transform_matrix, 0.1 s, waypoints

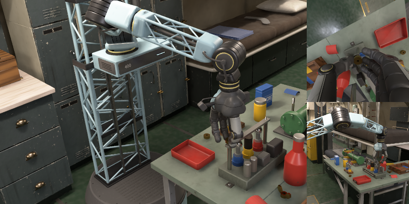R 858 -167 168, 0 0 -100, -89 45 0, 22, tips 0 -23 176, 30 19 177, 0 22 179, -30 20 178. Camera 1500 -961 826, -70 55 -45, 65 76 -9
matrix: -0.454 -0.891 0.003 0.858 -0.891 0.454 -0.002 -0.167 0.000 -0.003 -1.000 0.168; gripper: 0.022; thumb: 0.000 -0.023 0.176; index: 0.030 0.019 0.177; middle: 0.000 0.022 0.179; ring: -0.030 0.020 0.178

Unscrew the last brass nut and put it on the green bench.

matrix: 0.071 -0.997 0.003 0.857 -0.997 -0.071 0.000 -0.166 0.000 -0.003 -1.000 0.167; gripper: 0.006; thumb: 0.000 -0.018 0.174; middle: 0.000 0.017 0.177; ring: -0.030 0.019 0.178
